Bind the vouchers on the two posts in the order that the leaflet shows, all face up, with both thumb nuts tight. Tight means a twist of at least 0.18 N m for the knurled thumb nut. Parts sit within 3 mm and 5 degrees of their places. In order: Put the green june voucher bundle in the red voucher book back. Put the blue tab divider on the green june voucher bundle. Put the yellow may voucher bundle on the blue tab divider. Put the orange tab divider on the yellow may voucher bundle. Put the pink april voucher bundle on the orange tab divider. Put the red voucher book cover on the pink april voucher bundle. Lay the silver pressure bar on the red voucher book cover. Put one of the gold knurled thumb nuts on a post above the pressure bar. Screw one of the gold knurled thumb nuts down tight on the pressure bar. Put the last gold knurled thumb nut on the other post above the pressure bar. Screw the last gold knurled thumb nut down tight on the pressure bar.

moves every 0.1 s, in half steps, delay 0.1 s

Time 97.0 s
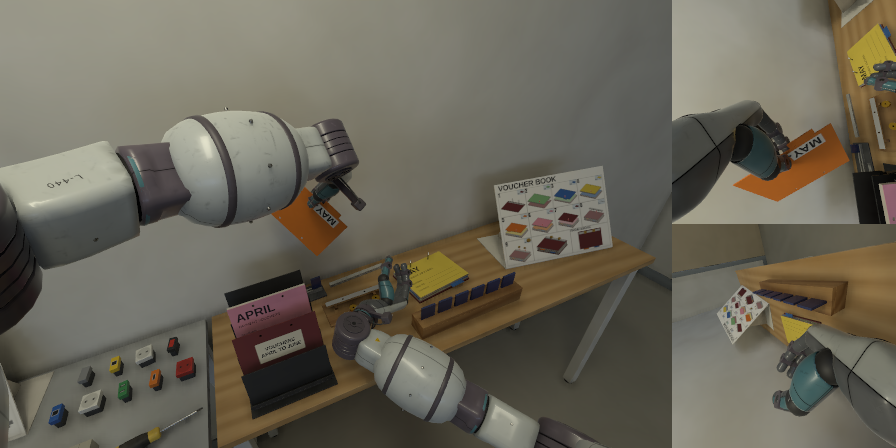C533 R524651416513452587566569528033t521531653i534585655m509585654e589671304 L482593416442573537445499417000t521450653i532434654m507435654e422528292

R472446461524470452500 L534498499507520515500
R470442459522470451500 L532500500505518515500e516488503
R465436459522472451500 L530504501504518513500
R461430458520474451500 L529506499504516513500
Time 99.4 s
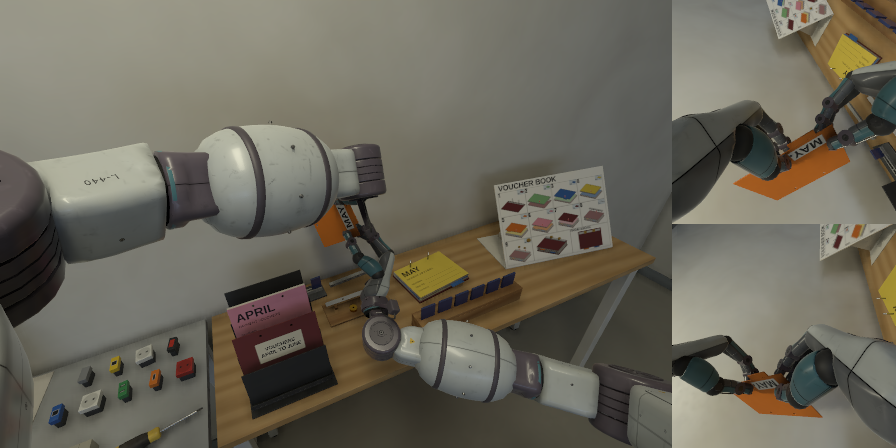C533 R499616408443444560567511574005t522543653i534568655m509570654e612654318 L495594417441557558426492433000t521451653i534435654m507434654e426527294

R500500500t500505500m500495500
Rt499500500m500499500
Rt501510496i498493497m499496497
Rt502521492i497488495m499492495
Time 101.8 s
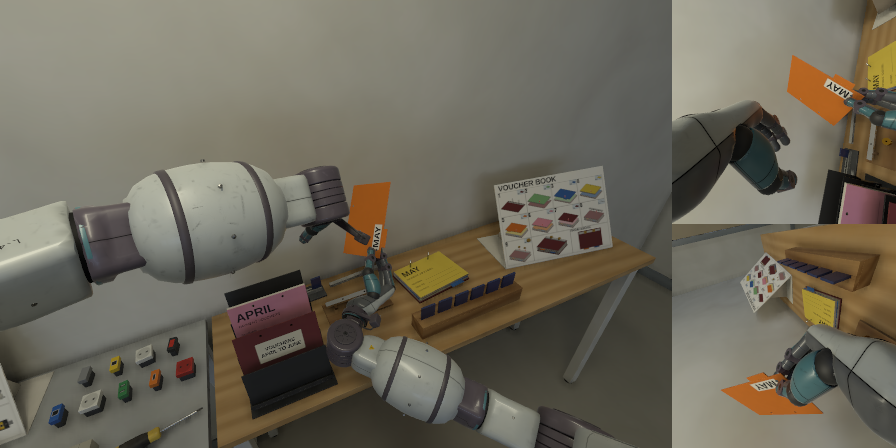C533 R513640415505445583566564539000t522548653i534564654m509565653e582670307 L474603401455583533470520407046t521476654i534409654m509409655e404539284

R530544501480534549500 L410556483500460462500e443562462
R530544503481534551500 L410560483502460461500e446562459
R532550500479534551500 L415570484500464462500e448566458
R532546500480532549500 L420566487501466466500e455560458
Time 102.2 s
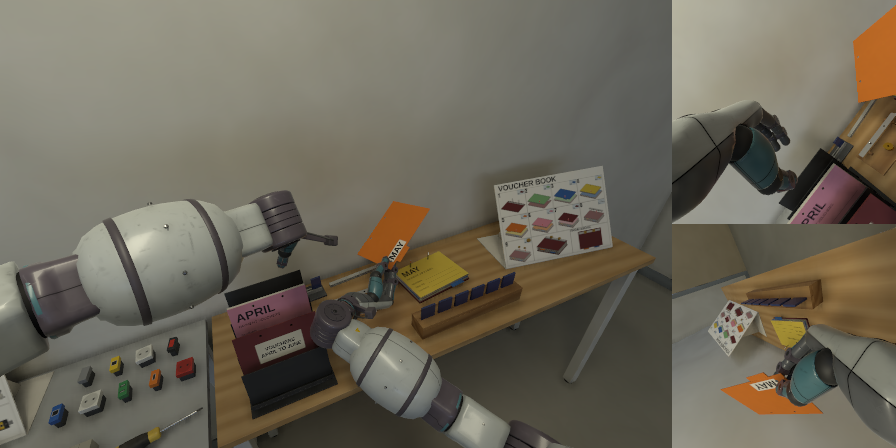C533 R522652416546469583541591511000t522548653i534564654m509565654e561673302 L454618396478595522510524403046t521476654i534409654m509409655e389556272

R530548496481528544500 L433566488501472472500e466556467
R529548492485524537500 L456558494503480482500e480544477
R521538493491516524500 L478540497501490491500
L495518497
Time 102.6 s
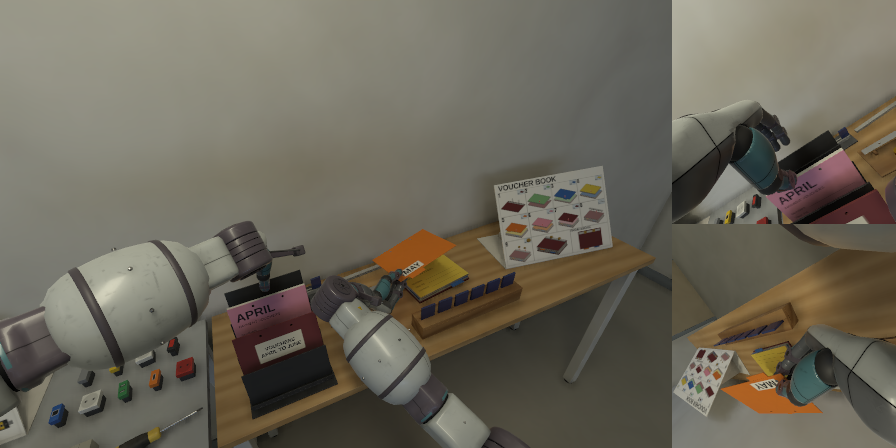C533 R529662415566494575515599494000t522548653i534564654m509565654e554673300 L442630394492598520531521407047t521476654i534409654m509409655e384565267

R504504499499502503500
L500500500500500500500
Rt504528488
R500506513497500499500
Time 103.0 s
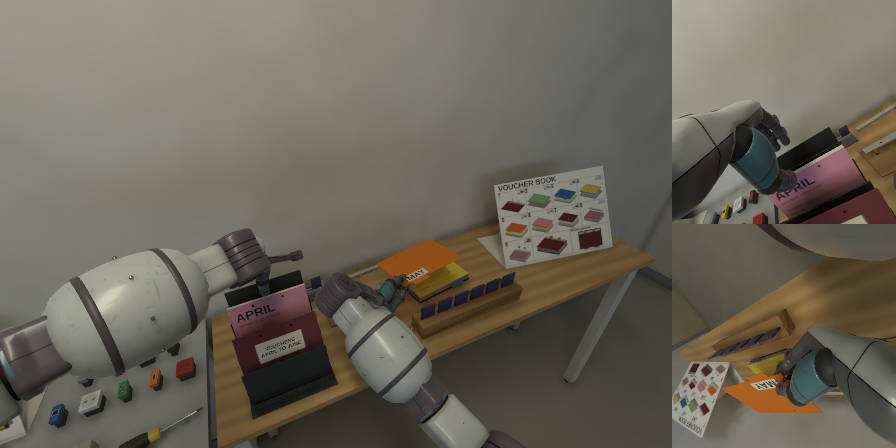C533 R530665414568499573510599492000t522548653i534563654m509565654e553672299 L442632394493598520532521408047t521476654i534409654m509409655e383566267

R504516539494500500500
R522530560490500501500
R550546570488502502500
R565552569486502503500
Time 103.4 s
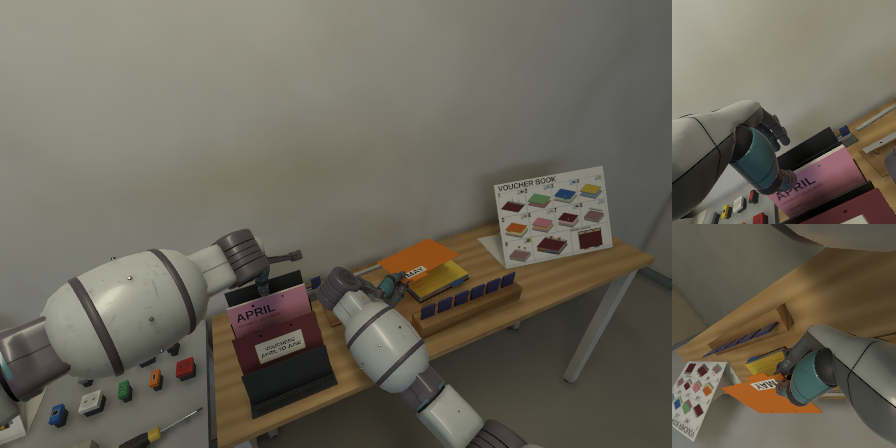C533 R533670423569503572510599487000t522548653i534564654m509565654e553668306 L441632394493598520532521408047t521476654i534409654m509409655e383566267

R564550559486500503500
R550544542490498501500
R535538524494498500500
R519526513496500501500
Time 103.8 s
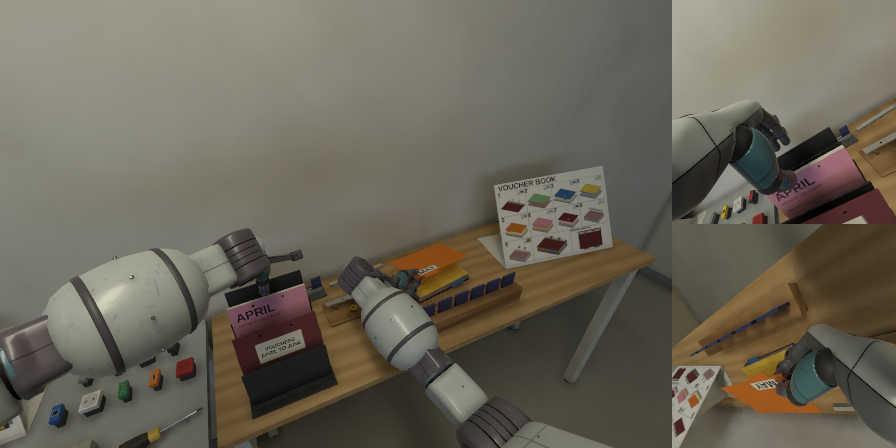C533 R546681435570509571510597478000t522548653i534564654m509565654e556665312 L442632394493598520532521408047t521476654i534409654m509409655e383566267

hold
hold
hold
hold
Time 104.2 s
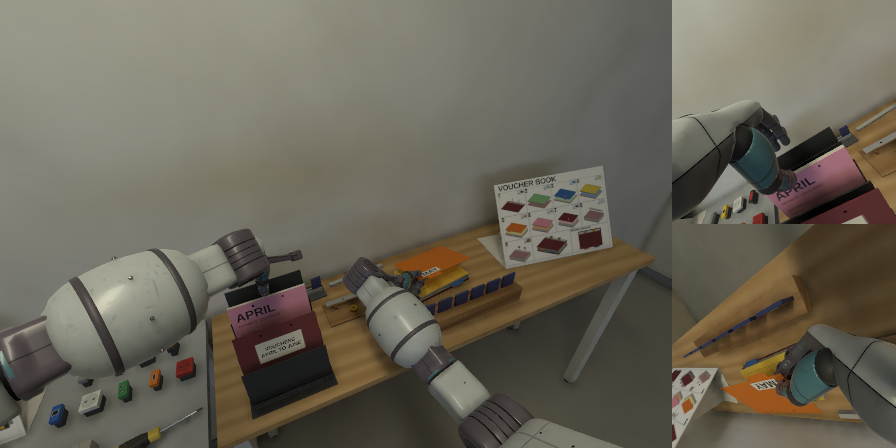C533 R547683436570510571509597477000t522548653i534564654m509565654e557665312 L441632394493598520532521408047t521476654i534409654m509409655e383566267

hold
R503502501500498500500 L499518503t500495499i500503500m500504499
R503502503499496498500 L497538505499500498500t500493499i500505500m500506499
R501506504499496498500 L497548503t500494500
R497504505 L499542503i500505500m500505500e501518502
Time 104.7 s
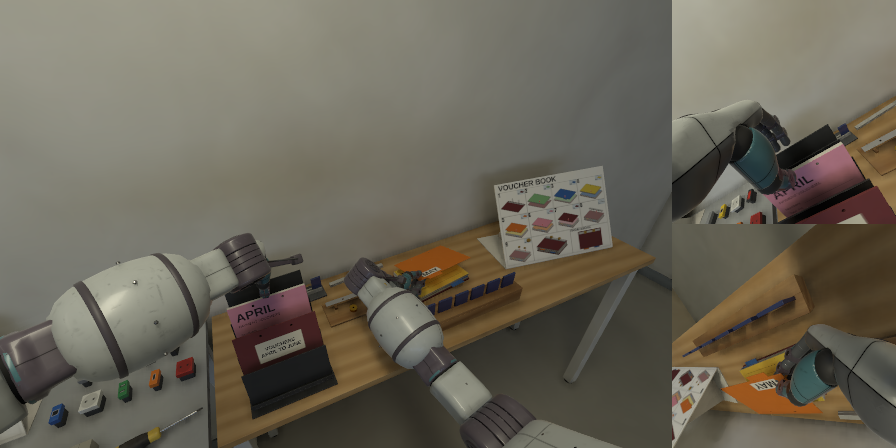C533 R548684436568510572510597477000t522548653i534564654m509565654e557666312 L441637394494598519532520408038t521471653i534412654m509413654e384571267

R495504504 L499538503t500497500i500505500m500504500
L498534507t500496500m500504500
R498500501 L496532508t500496500i500505500m500504500
R499502498 L498532507t500496500i500505500m500504500
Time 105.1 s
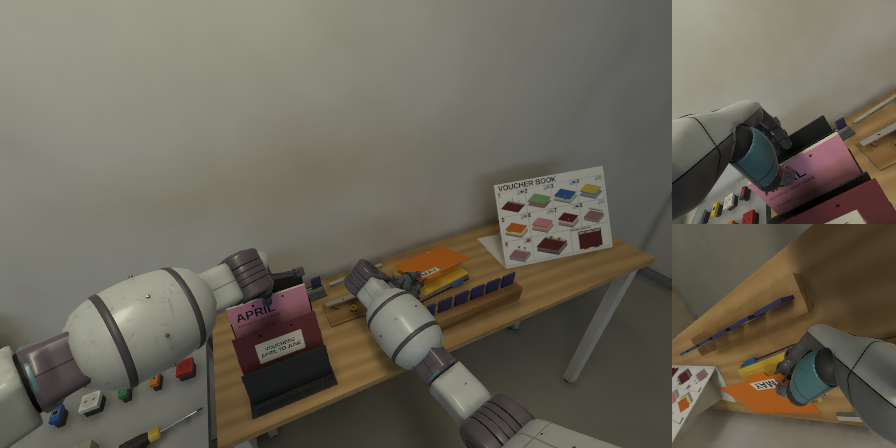C533 R547684437568510572510597477000t522548653i534563654m510565654e557665312 L441645395494598519532520408029t521467653i534418654m509418654e385575268

R501504497 L499526504492500496500t500496500i500505500m500504500
R504502499t505528488 L499518503484500495500t500496500i500505500m500504500
R505500503 L497510503481500494500t500496500i500505500m500504500e515482518
R503502503 L501510502479500492500t500496500i500505500m500504500
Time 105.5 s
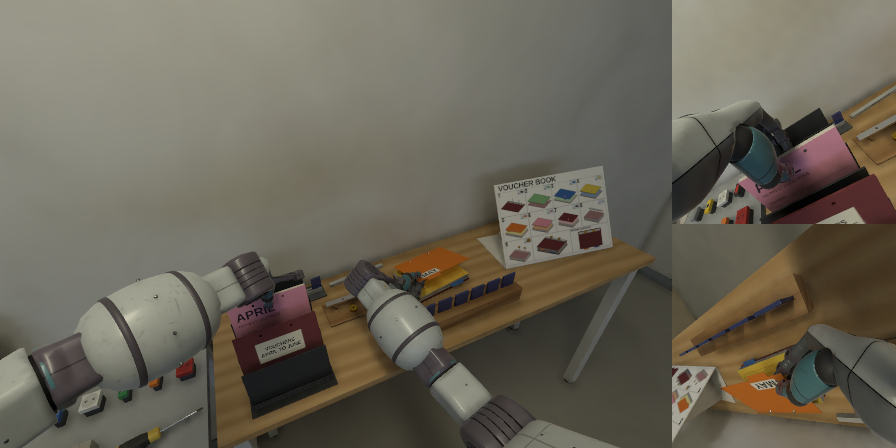C533 R547685437568510573510597477000t522548653i534564654m510565654e557666312 L440651396496599511533512406019t521462653i534424655m509423654e387575271

R499500504 L499506504479500492500t500495500i500505500m500504500
R497502503 L497506505481500494500t500495500i500505500m500504500
R496502501 L499502503489500497500t500495500i500505500m500504500
R498504501 L501500502496500499500t500495500i500506500m500504500
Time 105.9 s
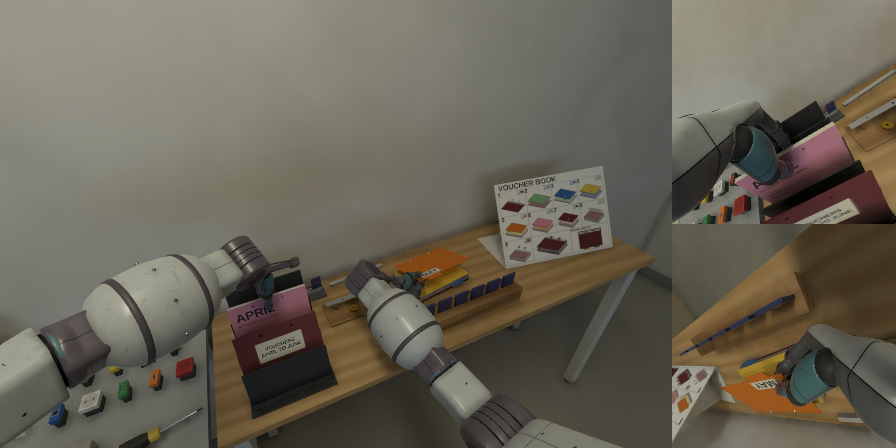C533 R547685437568510572510597477000t522548653i534564654m510565654e557665312 L440652396501600498533498406009t522458653i534429655m509427654e389573274

R500502500 L500500500t500501500i500501500m500504501
Lt500494498i499504498m500502499
Lt502482494i498509496m500506496
R500500500 Lt503471489i497514495m499510494
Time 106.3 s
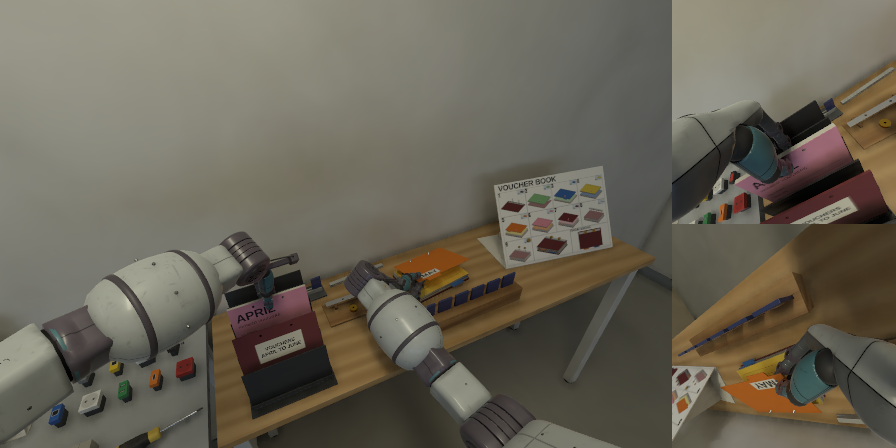C533 R547686437568510572510597477000t522548653i534564654m510565654e557666312 L440652396501600496533496406006t521457653i534431655m509430655e390573275

Rt503522492i497489496m498491496 Lt504469487i497515494m499512493
Rt501507498i499496499m499497499 L500496500i496516494m499513494
R500502500501500502500t500499500i500501500m501500500 L500494500
R501504502494502515500m501501500 L499490503t503471488
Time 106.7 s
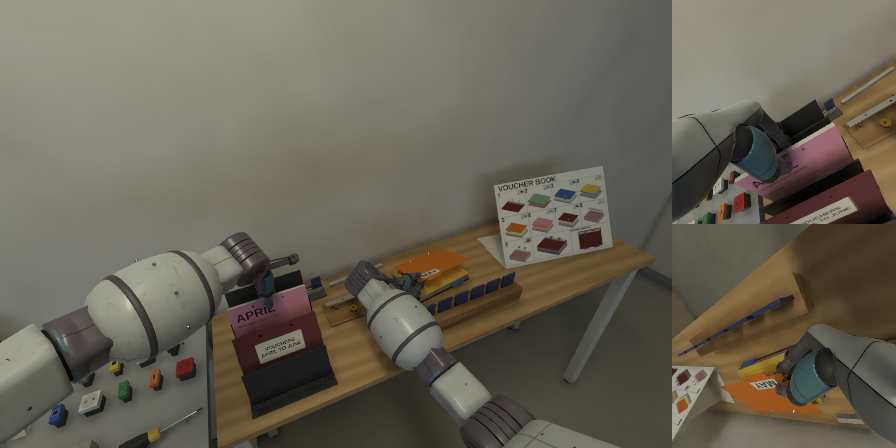C533 R547686437568510572510597477000t522547653i535564655m509565654e557666312 L440652396501600496533496406003t522454653i534431655m510430654e390573275

R503506503489504529500t500500499 L499488504497500499500
R503504503487504536500t500500499i500501499m500501499 L499478504495500497500
R505506503487506536500t500498499i500503499m500503499e481492506 L499470504493500498500
R505504503485506537500t499493500i501511501m500508500 L498456507491500497500e509470510
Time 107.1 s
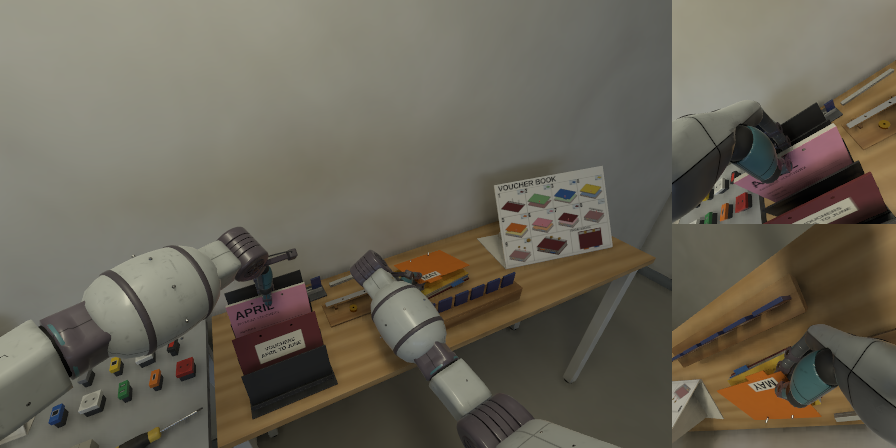C533 R548688437566530569489595470001t522545652i535566654m510567654e554664313 L440649397502600494533493406003t521454653i533431655m510430654e390571276

R503504501485506537500t499489501i499513500m500511501 L497440511488500496500e513464513
R499504498487504532500t499488501i500515500m499513501 L495416516484500495500e519458519
R495508491489502523500t500488501i498513499m499512501 L497400518481500494500e527454525
R487508485492502513500t500490500i499510500m499511500 L508408518488500489500e524464522
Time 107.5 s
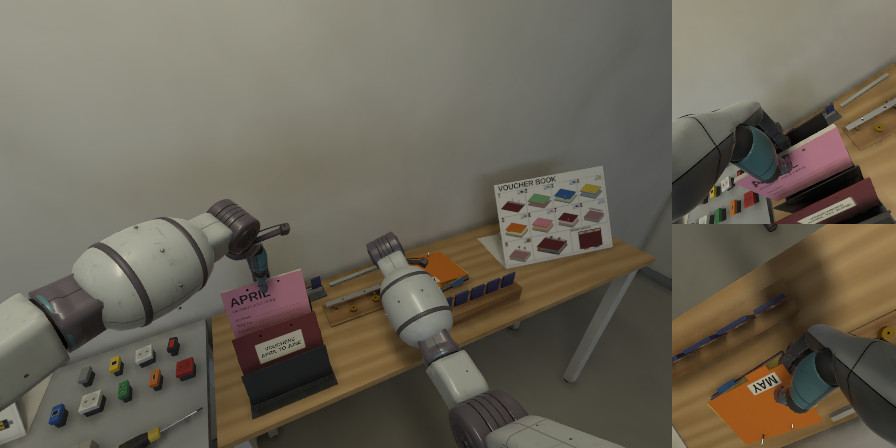C533 R547690436558552562465585461026t521534653i534581654m509580654e552663314 L439634399506599484533483407003t521454653i533432655m510430654e394562280

R481504481496502508500t500494500i499505500 L523430518495500485500e518480515
R478508472497500503500t500498500 L526452515496498482500e515492512
R472498471500500500500i501503501 L529448518500498481500e512492511
R467470477511500494500 L536448520501496478500e512496511
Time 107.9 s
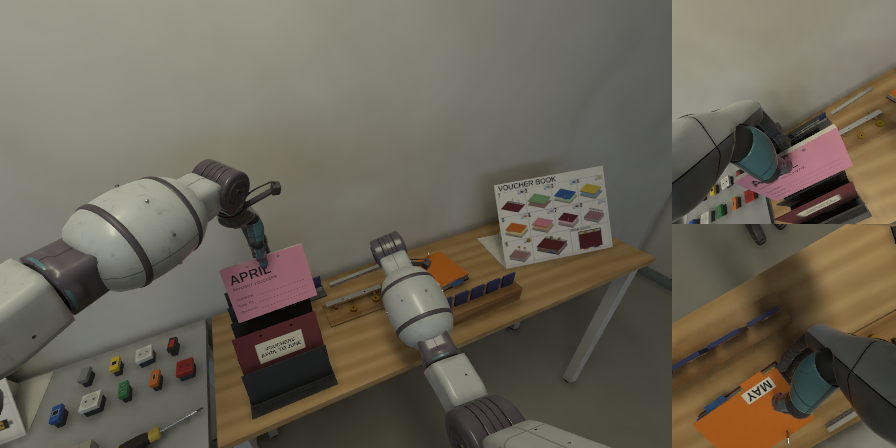C533 R543691431556557560461582458041t521527653i533588654m509588654e549664311 L444619403517596480531475408003t521454653i533432655m510430654e398559282

R465450478521498487500 L541460516498496475500e515506514
R460440475535496480500i500499500e521528461 L545464515498496473500e513510513
R456440470549496475500e563534467 L546460517499496473500e512508511
R458452463553496474500e599530480 L547466516499496473500e513512513
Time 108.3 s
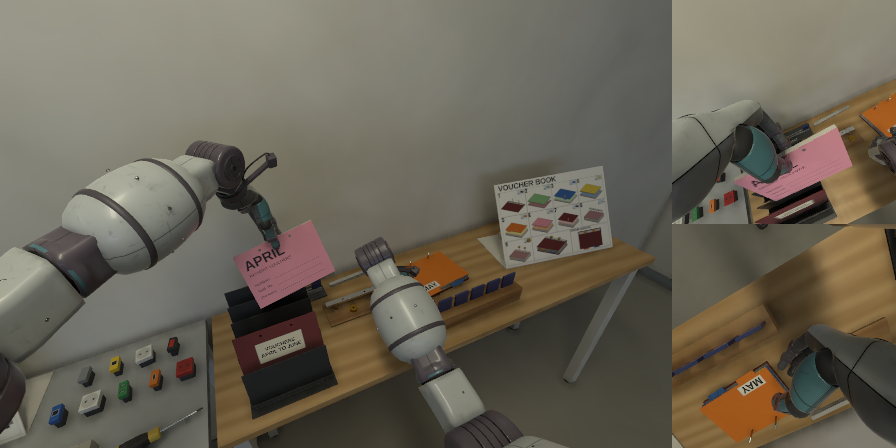C533 R536681428559542569468590471041t521527653i534589655m509588654e550668306 L453611406533592480529470409003t521454653i533432655m510430654e400560285

R458458463555494475500e606518494 L550468517499496471500e513516513
R458460463556492477500e582514487 L551468519501496470500e515516512
R460464463554490480500 L550474517501496470500e515520512
R460464463555488482500 L549474515500496468500e515522512
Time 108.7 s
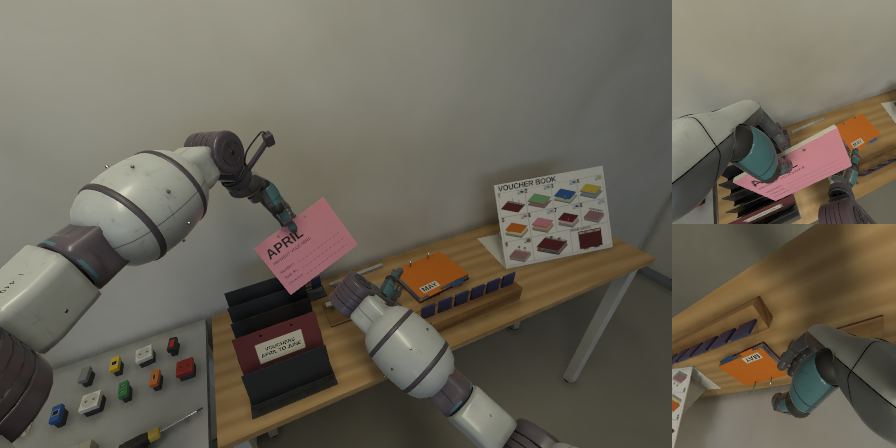C533 R525668419559496581487598514041t521527653i534588655m509588654e571674301 L466602411554582481523464410003t521454653i533432655m510430654e404564288

R460460461557488481500 L549474515498496469500t505471488m498513493e515524512
R460462461557486481500 L552480517499496471500e515528514
R460460463557482481500 L552480517499496473500e514528510
R463456464554480480500 L549480515499496473500e513526508
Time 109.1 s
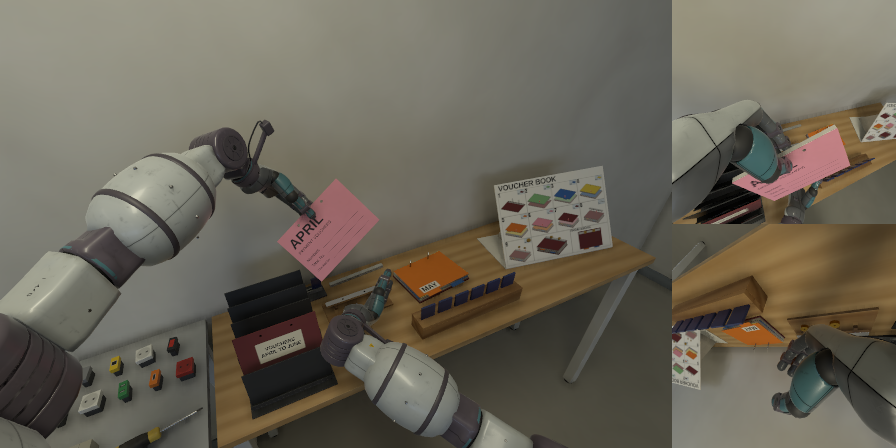C533 R516658410548456576495585552041t521527653i534588655m509588654e579676298 L478597414571568482517459411003t521454653i533432655m509431653e408569291

R462456462554480480500 L546486512499496473500e513528508
R462450462554478478500 L539496510501496477500e511530507
R465444465549476477500 L530498509500496481500
R477446474540480480500 L526504508499498484500
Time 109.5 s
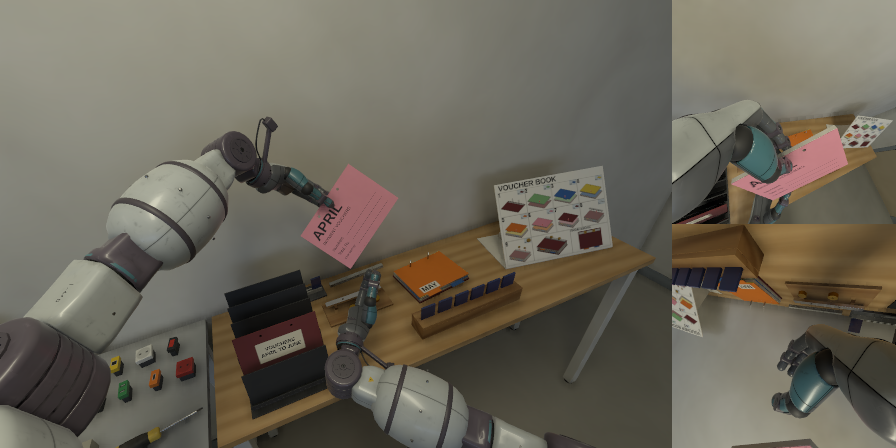C533 R507645401529424558494559580041t521527653i534588655m509588654e589673301 L488593417583554485512456411003t521454653i533432655m509431653e410574293

R487450487528484484500 L525506506499498484500
R494468496516492491500 L516502503
R499488498
hold
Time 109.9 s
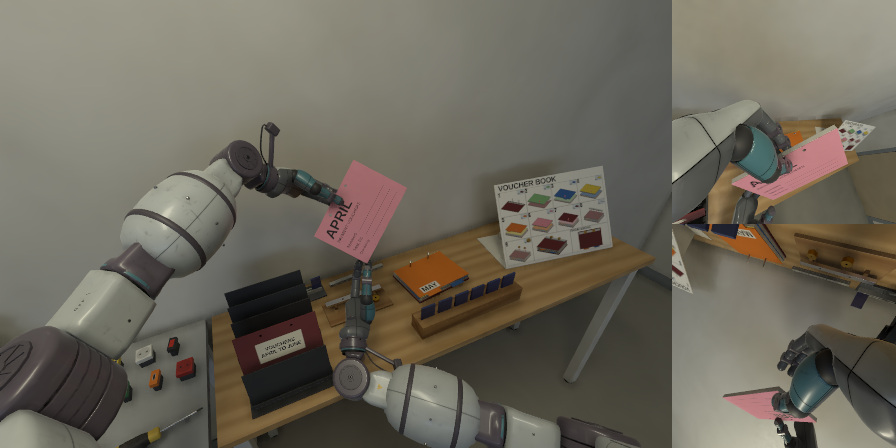C533 R504636398518413547491546588041t521527653i534588655m509588654e593670304 L492594419587547485509455411003t521454653i533432655m509431653e412578294

R500500500
hold
L501500502499500498500
hold
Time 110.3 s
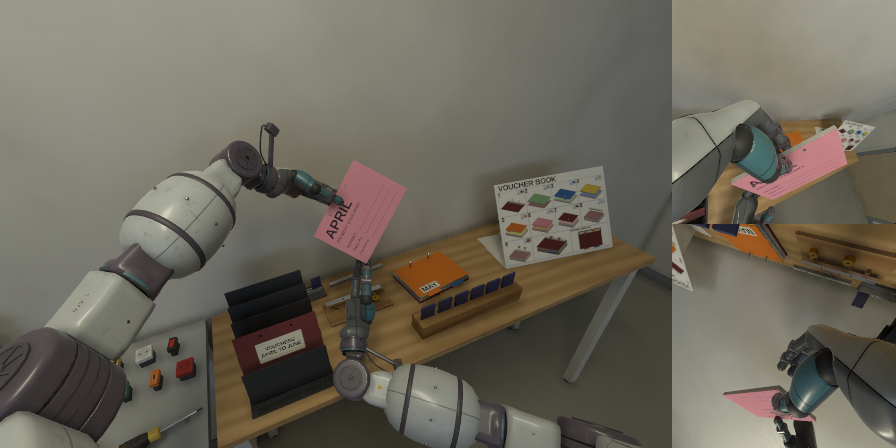C533 R504636397517413546491545589041t521527653i534588655m509588654e593670304 L492594418587547485509455411003t521455653i533432655m509431653e412578294

R497498499t500502500i500498500m500499500
R477492495497506505500t500505500i500494500m500495500
R460488492494512508500e431508502 L499498498
R468486498496510506500t500505500i500494500m500495500
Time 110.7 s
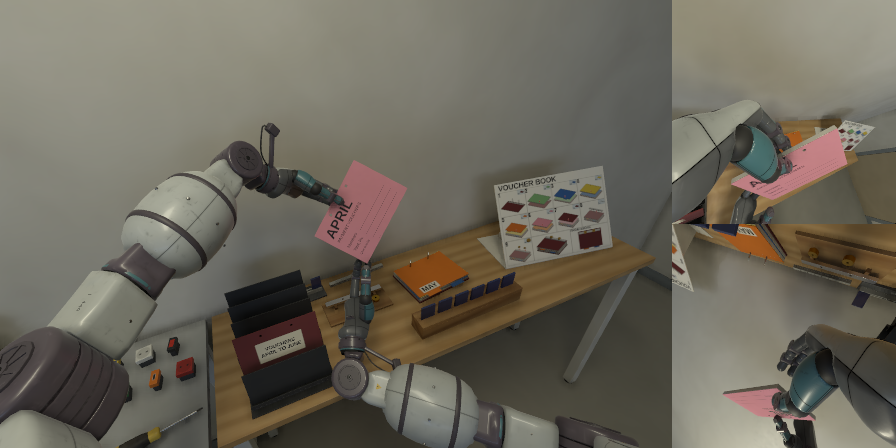C533 R501636397521414547493546588035t521530653i534585655m509586654e586671304 L492594419587547485509454411003t521455653i533432655m509431653e412578294

R492482507t500504500i500494500m500495500
R509478514t500504500i500494500m500495500
R514470516t500504500i500494500m500495500 Lm499512495
R509470516t500504500i500494500m500495500
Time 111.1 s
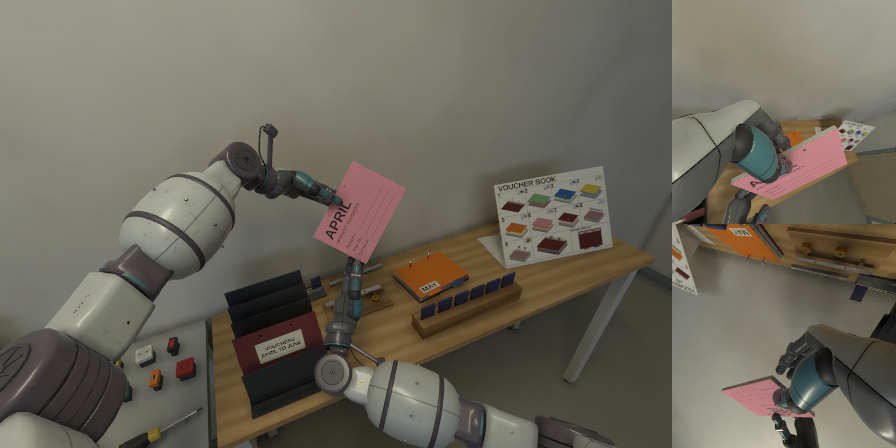C533 R499632398523415547495547588025t521534653i534578655m509580654e584671305 L491594418587546485509454411003t521455653i533432655m509431653e412578294

R506476511t500504500i500494500m500495500
R503484508t500505500i500494500m500495500
R502490506t500505500i500494500m500495500
R501494504t500505500i500493500m500495500
